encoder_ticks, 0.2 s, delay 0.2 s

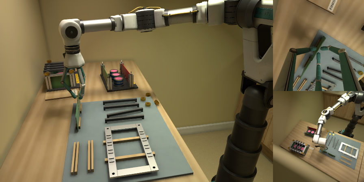R joints 79 36 -75 46 -102 88 14, 696 -316 83, 0 0 -100, -100 9 0, 17, tips 0 -16 199, 13 8 199, -13 7 200. Torso joints 425. Base. Camera 683 558 521, -26 -86 -44, -96 28 1
2942,2457,1190,2572,884,3055,2209,17,0,-16,199,13,8,199,-13,7,200,425,0,0,2048

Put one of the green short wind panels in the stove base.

2929,2454,1189,2567,882,3039,2207,3,0,-9,199,6,4,199,-6,3,200,425,0,0,2048
